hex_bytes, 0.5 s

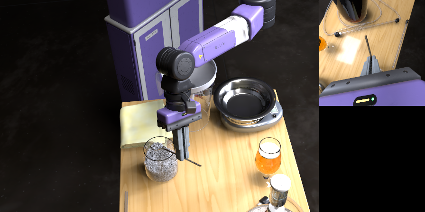R -27 1051 806, 1 93 -38, -81 -22 -55, 5. Camera 1217, -6 73 68, 100 8 0

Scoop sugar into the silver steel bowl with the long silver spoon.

89967C8AA7E1523497FFF
